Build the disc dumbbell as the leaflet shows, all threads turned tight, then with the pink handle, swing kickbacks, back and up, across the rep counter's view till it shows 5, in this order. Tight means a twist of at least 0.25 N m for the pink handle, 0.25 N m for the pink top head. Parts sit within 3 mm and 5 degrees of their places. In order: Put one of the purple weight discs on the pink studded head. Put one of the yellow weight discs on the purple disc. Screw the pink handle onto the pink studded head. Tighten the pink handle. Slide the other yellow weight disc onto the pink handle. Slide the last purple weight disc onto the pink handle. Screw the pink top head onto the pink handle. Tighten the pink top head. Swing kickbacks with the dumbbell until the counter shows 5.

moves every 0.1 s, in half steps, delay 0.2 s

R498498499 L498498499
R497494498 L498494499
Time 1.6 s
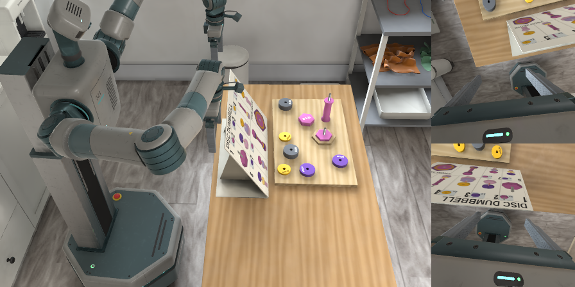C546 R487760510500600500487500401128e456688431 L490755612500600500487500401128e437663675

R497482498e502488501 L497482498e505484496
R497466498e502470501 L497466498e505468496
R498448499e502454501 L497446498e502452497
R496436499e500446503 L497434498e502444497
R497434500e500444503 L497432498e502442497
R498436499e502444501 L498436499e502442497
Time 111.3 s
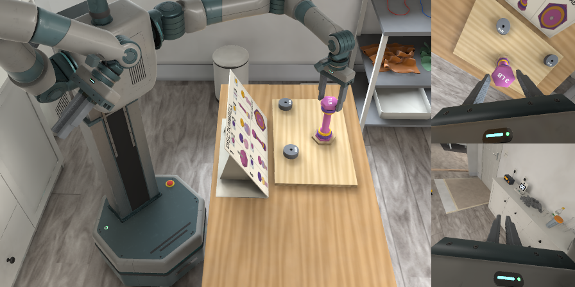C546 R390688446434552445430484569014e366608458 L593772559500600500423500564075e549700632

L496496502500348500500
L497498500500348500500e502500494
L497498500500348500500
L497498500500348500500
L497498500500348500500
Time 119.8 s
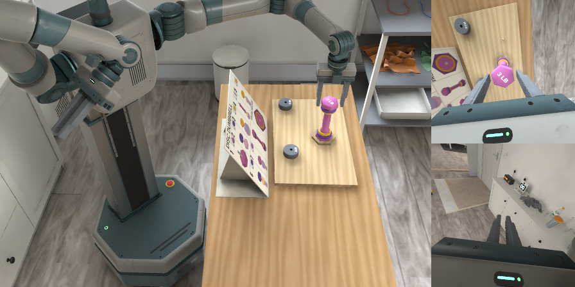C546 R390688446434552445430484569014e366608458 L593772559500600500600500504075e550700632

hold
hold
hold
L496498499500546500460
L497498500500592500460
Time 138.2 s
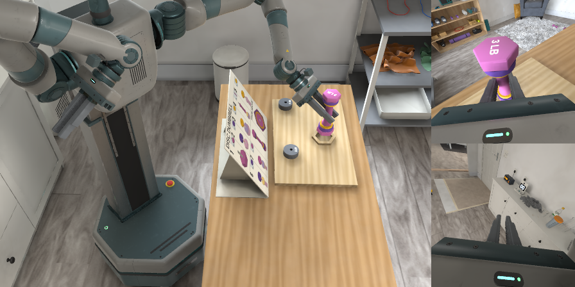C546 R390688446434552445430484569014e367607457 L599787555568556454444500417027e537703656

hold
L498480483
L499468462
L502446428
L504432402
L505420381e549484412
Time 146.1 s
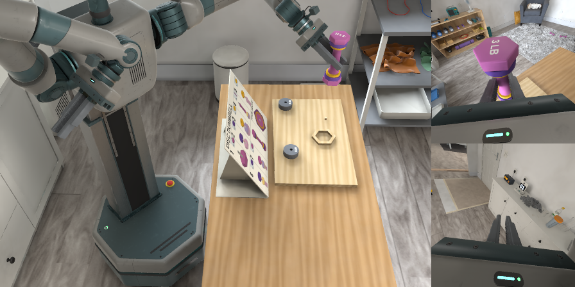C546 R390688446434552445430484569014e367608457 L598726564568557454444500417027e522703674

L494488501
L498518476
L499544454
L502568428
L501582406
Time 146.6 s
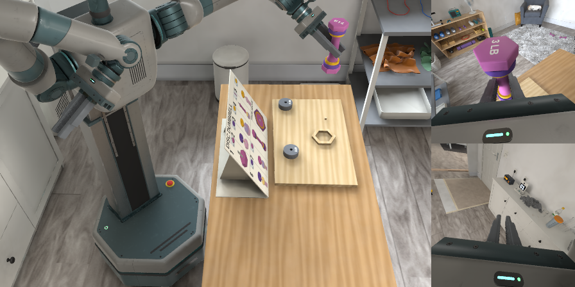C546 R390688446434552445430484569014e367608457 L598723566569556454444500417027e522704674

L502594381
L505596361
L506590344
L505578331e602458329
L507562329e592468319
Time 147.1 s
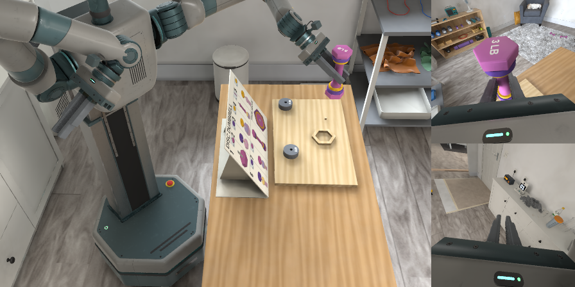C546 R390688446434552445430484569014e367607457 L601741545569556454444500417027e537696656

L507544332e577474315
L505528348e559484334
L504514365e542488351
L501502396e528492381
L500492424e517494415
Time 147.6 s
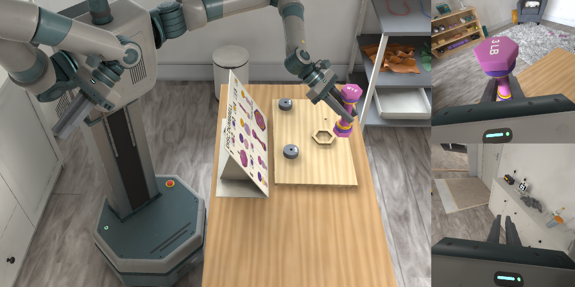C546 R390688446434552445430484569014e367607457 L604754513568557454444500417027e552692623

L498488456e509494449
hold
hold
hold
hold
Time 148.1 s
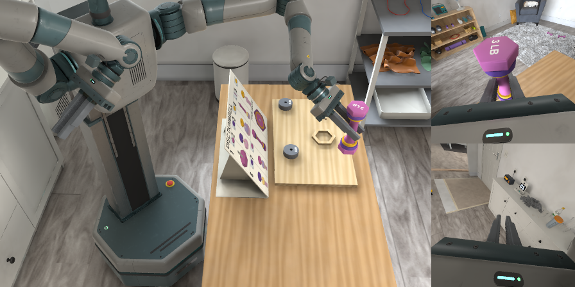C546 R390688446434552445430484569014e366607458 L605755501568556454444500417027e554691613

hold
hold
hold
L493486502
hold
hold
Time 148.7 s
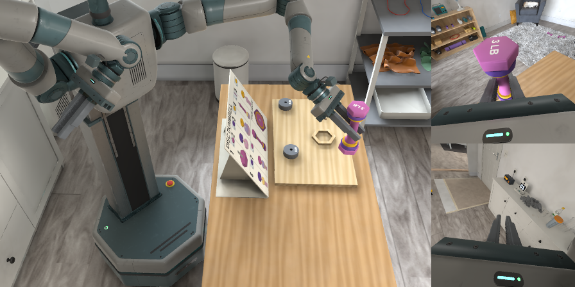C546 R390688446434552445430484569014e366607458 L605755500568556454444500417027e554691613

hold
L494504485
L494522468
L493548440
L493570420e510538394
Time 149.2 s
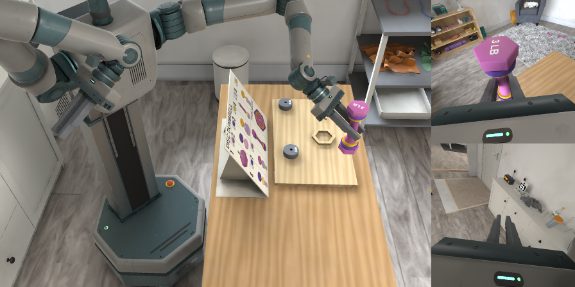C546 R390688446434552445430484569014e366607458 L605755499568556454444500417027e555691611

L492582401e507542375
L491586390e500550362
Re505504496 L488584383e491556360
L488578378e483558357
L487570375e474558355
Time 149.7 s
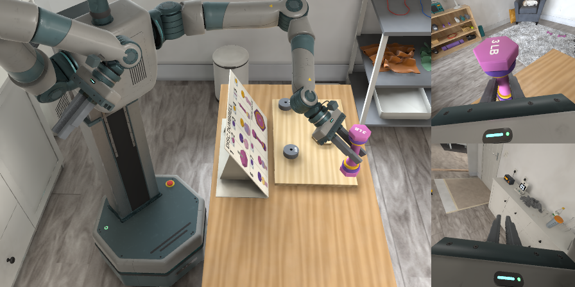C546 R390688446434552445430484569014e366608458 L605772482569556454444500417027e556700588

L485564371e464556355
L485552381e460550364
L484538395
L488522423
L489508449
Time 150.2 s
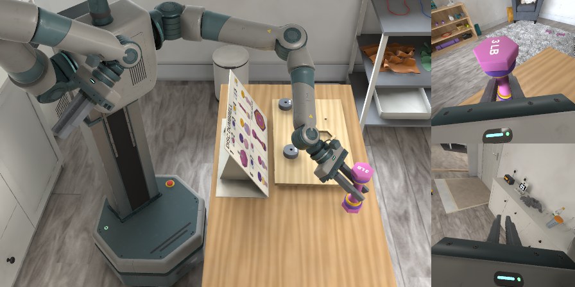C546 R390688446434552445430484569014e367607458 L604787457568557454444500417027e550710562

L492498474
hold
hold
hold
hold
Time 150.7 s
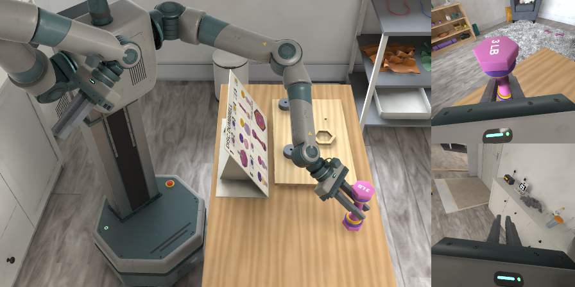C546 R390688446434552445430484569014e367607458 L603790448568556454444500417027e547713555

L494490515
L493488532
L490484563
L487480593e531484579
L484470626e538474612
L481458654e539464637
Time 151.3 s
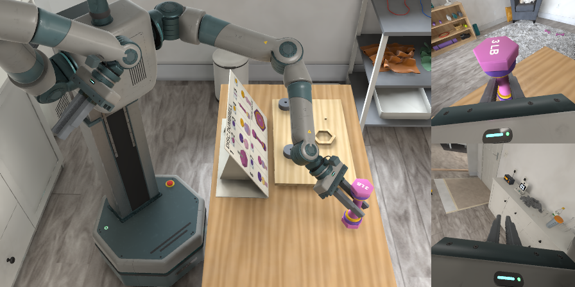C546 R390688446434552445430484569014e367607458 L603790453569556454444500417027e550712563

L480440675e534456667
L479420687e524448684
L477400689e510438691
L477382683e495440695
L476370667e479438687
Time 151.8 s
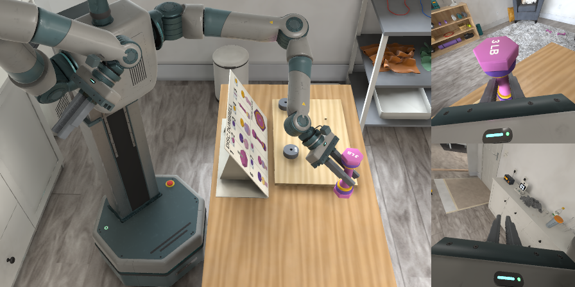C546 R390688446434552445430484569014e367607458 L600781484569556454444500417027e556703596

L479366650
L482370622
L483382598
L487406570
L489430544
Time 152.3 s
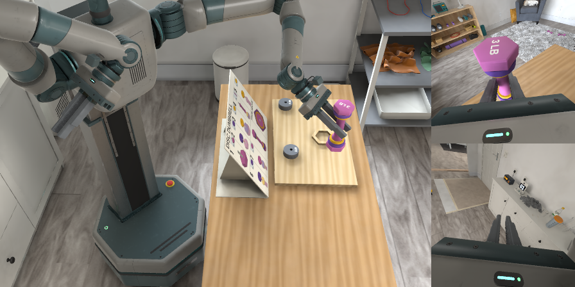C546 R390688446434552445430484569014e367607457 L597758515568556454444500417027e550693629

L492466517
L495498494
Re506504499 L497534468e518504453
L500564444e526508422
L501590416e534520385
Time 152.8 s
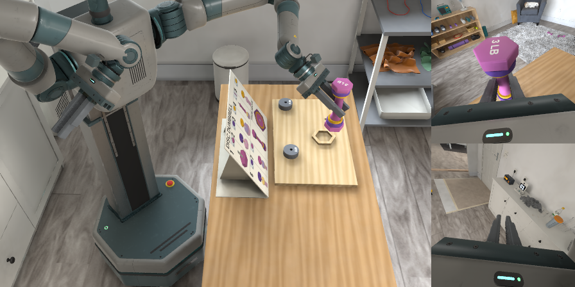C546 R390688446434552445430484569014e367607457 L596750521569556454444500417027e549693634

L505608391e537534355
L504618365e531548333
L506616344e522558309
L507604325e508562300
L507590315e493562291
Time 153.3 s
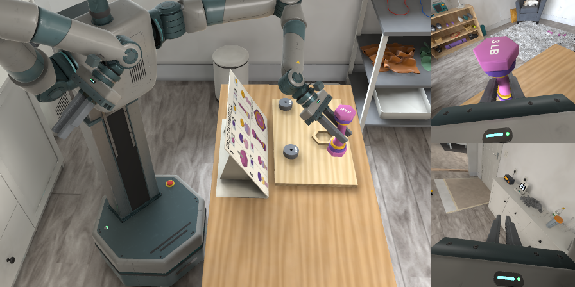C546 R390688446434552445430484569014e367607457 L599770502569556454444500417027e555699607

L507568315e478558297
L506548324e466550311
L505526341e459538333
L504510365e456528359
L502498398e462520391
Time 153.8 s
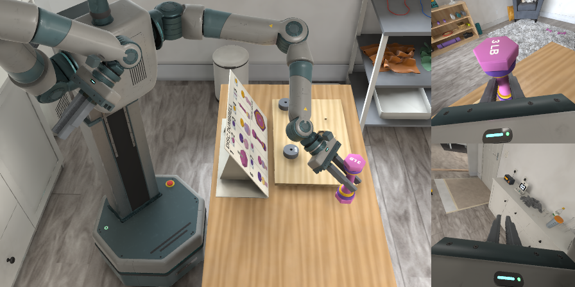C546 R390688446434552445430484569014e367607458 L602788466568557454444500417027e552710569

L500490430e470512424
L499488462
hold
L497488498
hold
